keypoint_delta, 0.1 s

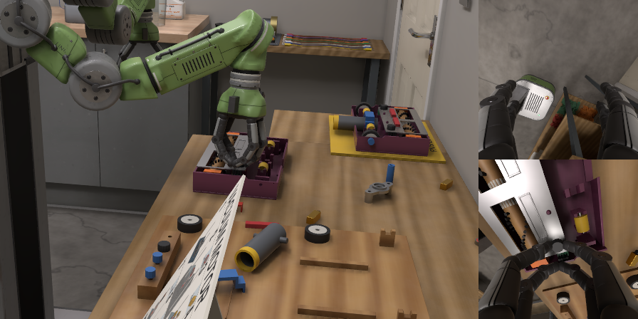R 14 460 1232, -6 99 -13, 91 0 -43, 14, tips 19 -15 146, 18 14 146, -18 6 143, -18 -5 143. L -267 439 1897, 0 100 0, 96 0 29, 126, tips 18 74 147, 18 -74 147, -18 -74 147, -18 74 147. Base. Camera 524, 1 35 94, 100 -4 0

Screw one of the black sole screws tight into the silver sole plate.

R500499501512499494488499505t500504499i500494498m500496499r500504499 L500500500500501500500501500 B500500500
